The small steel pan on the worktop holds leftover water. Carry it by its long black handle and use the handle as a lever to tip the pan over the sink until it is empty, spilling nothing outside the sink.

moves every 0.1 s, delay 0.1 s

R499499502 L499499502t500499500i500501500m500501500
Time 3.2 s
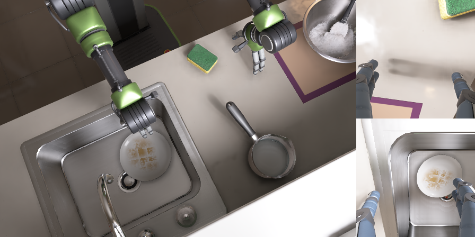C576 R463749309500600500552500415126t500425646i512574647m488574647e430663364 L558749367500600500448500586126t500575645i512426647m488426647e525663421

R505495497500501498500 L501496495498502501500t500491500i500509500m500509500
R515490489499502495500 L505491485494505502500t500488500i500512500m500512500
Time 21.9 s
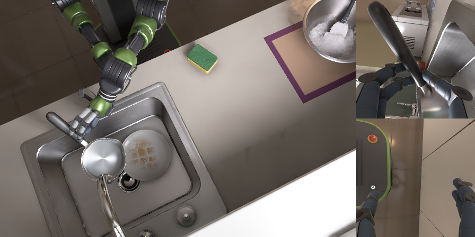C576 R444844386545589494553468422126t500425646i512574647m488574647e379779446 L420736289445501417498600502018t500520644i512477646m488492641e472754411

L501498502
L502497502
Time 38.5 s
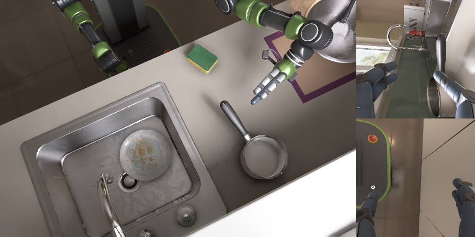C576 R444844386545589494553468422126t500425646i512574647m488574647e379779446 L558720317430506428505600504064t500541646i512460646m488460646e545735415

hold
hold
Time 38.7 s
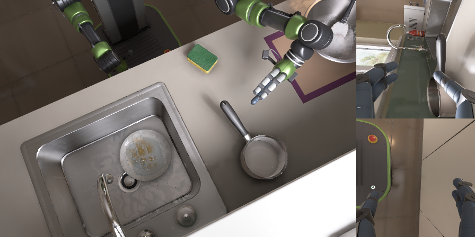C576 R444844386545589494553468422126t500425646i512574647m488574647e379779446 L558720317430506428505600504064t500541646i512460646m488460646e545735415

hold
hold
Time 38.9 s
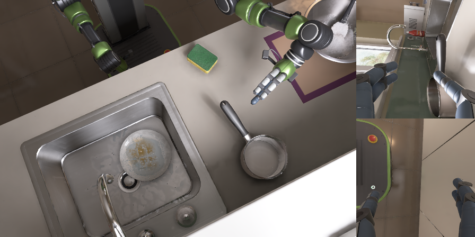C576 R444844386545589494553468422126t500425646i512574647m488574647e379779446 L558720317430506428505600504064t500541646i512460646m488460646e545735415

hold
hold
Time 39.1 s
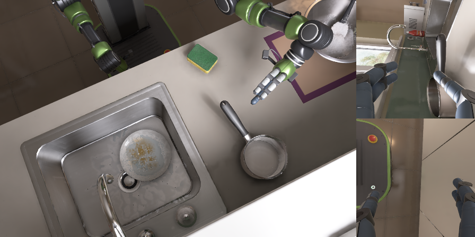C576 R444844386545589494553468422126t500425646i512574647m488574647e379779446 L558720317430506428505600504064t500541646i512460646m488460646e545735415

hold
hold
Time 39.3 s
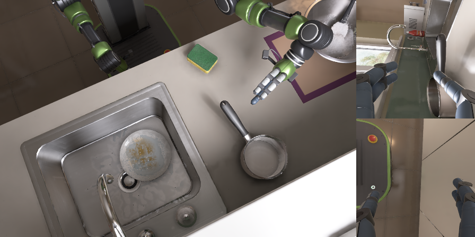C576 R444844386545589494553468422126t500425646i512574647m488574647e379779446 L558720317430506428505600504064t500541646i512460646m488460646e545735415

hold
hold
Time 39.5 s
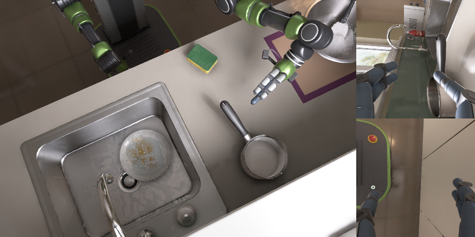C576 R444844386545589494553468422126t500425646i512574647m488574647e379779446 L558720317430506428505600504064t500541646i512460646m488460646e545735415

hold
hold
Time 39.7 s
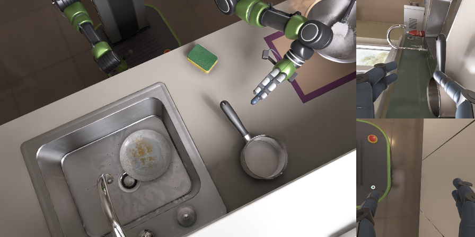C576 R444844386545589494553468422126t500425646i512574647m488574647e379779446 L558720317430506428505600504064t500541646i512460646m488460646e545735415

hold
hold
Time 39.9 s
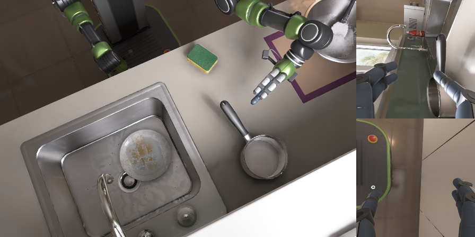C576 R444844386545589494553468422126t500425646i512574647m488574647e379779446 L558720317430506428505600504064t500541646i512460646m488460646e545735415

hold
hold
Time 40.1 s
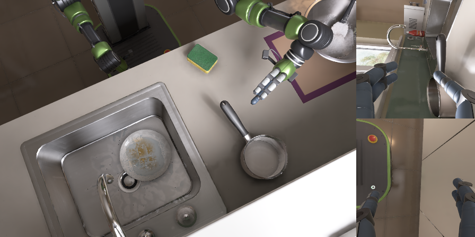C576 R444844386545589494553468422126t500425646i512574647m488574647e379779446 L558720317430506428505600504064t500541646i512460646m488460646e545735415

hold
hold
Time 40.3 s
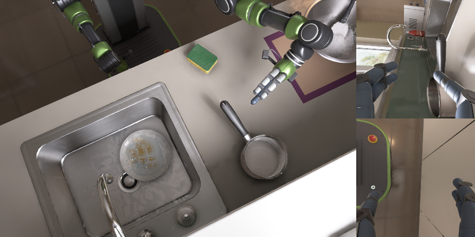C576 R444844386545589494553468422126t500425646i512574647m488574647e379779446 L558720317430506428505600504064t500541646i512460646m488460646e545735415

hold
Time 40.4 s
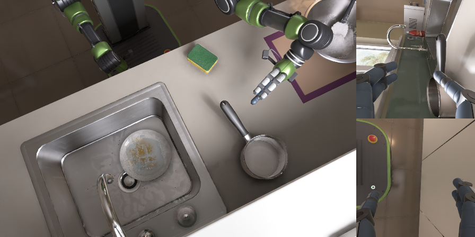C576 R444844386545589494553468422126t500425646i512574647m488574647e379779446 L558720317430506428505600504064t500541646i512460646m488460646e545735415

hold
hold
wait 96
done
